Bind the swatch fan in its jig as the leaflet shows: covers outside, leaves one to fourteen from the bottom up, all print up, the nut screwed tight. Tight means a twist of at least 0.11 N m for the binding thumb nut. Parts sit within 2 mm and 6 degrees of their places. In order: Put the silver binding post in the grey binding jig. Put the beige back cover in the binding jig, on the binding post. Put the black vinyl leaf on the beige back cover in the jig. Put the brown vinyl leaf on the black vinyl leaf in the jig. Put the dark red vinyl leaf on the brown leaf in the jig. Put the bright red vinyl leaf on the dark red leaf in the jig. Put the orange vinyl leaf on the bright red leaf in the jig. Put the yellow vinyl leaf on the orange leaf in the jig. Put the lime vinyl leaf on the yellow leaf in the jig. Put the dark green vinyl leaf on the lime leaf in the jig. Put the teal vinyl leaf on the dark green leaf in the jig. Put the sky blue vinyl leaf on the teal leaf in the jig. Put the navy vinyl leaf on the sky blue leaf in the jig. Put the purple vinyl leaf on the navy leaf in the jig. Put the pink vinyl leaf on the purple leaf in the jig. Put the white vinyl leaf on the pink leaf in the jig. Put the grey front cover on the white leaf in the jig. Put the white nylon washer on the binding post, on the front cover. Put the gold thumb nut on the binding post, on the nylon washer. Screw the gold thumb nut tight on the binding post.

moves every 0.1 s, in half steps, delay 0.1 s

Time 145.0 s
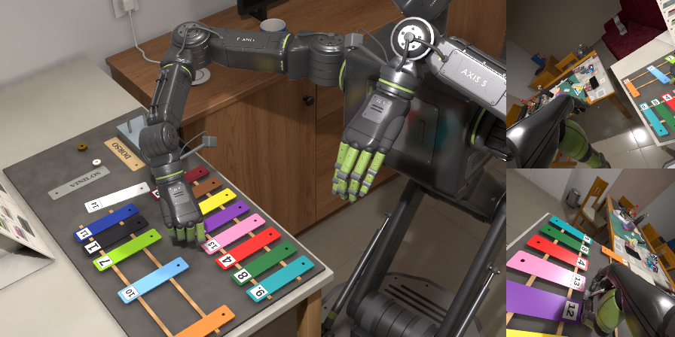C541 R451770509500600500535500406007t518531607i519561609m506545563r490542556l478542551e453710603 L531692465500600501567499574096t515512623i521394624m504394625r487393622l472396602e607665439

R477492574502536500500
R479492573502536500500
R479492573500536502500
R477492574500536502500
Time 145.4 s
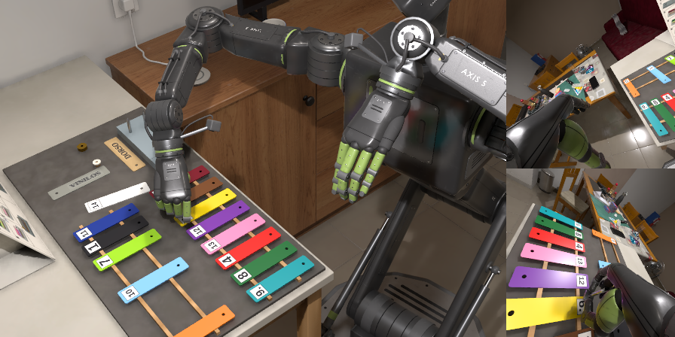C541 R445768527501600500505500400007t518531607i519561609m506545563r490542556l478542551e464710624 L531692465501600501567499574096t515512623i521394624m504394625r487393622l472396602e607665439

R477494574500536500500
R479494573502536500500e553508557
R479492573502536500500e554514552
R477492574500536500500
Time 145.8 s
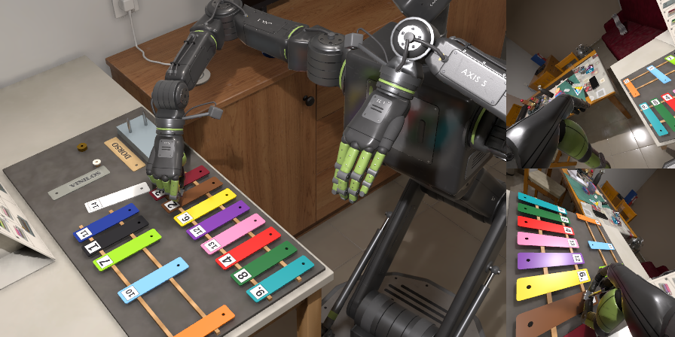C541 R440768544500600500477500403007t518531607i519561609m506545563r490542556l478542551e475712637 L531693465501600501567499574096t515512623i521394624m504394625r487393622l472396602e607665439

R477494574500536502500
R479494573502536501500
R479494573502536500500
R477492572500536500500
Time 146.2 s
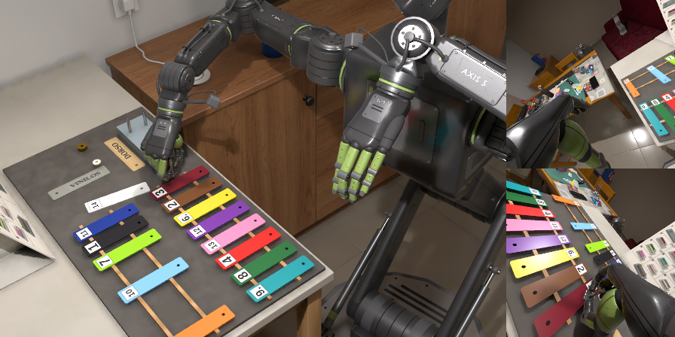C541 R435767560500600500451500413007t518531607i519561609m506545563r490542556l478542551e487713646 L531692465500600500567499574096t515512623i521394624m504394625r487393622l472396602e607665439

R477492572500536502500
R477494574502536501500t501511494r500501499e545510524
R478496569502536500500
R482502558500530500500
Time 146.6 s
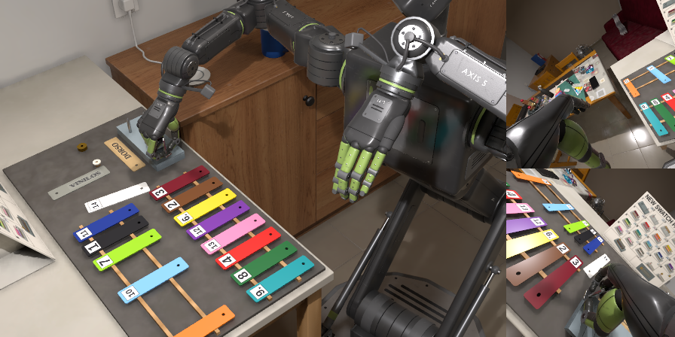C541 R430766576501600500429501429007t518531607i519561609m506545563r490543556l478542551e496715651 L531692465500600500567499574096t515512623i521394624m504394625r487393622l472396602e607665439

R486508545500522500500
R492512527500512500500
R496510509502506501500
R500506502502502501500
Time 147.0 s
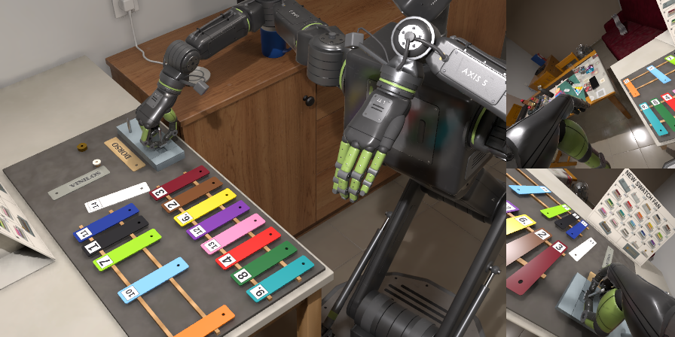C541 R427768584501600499420500440007t518531607i519561609m506545563r490543556l478542551e499715652 L531692465500600500567499574096t515512623i521394624m504394625r487393622l472396602e607665439

hold
hold
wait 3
R501498496
hold
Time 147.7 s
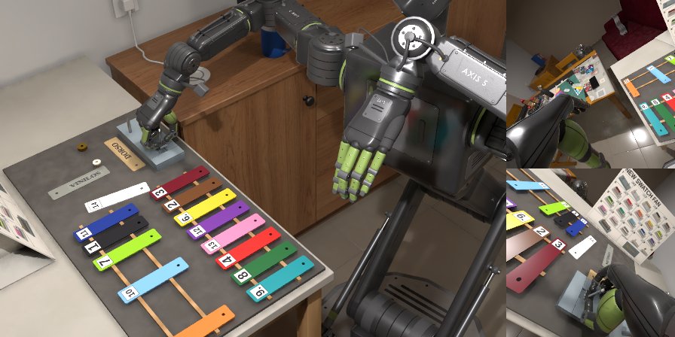C541 R427769585500600500420500440007t518531607i519561609m506545563r490543556l478542551e499715652 L531692465500600500567499574096t515512623i521394624m504394625r487393622l472396602e607665439

hold
R500498498
hold
hold
hold
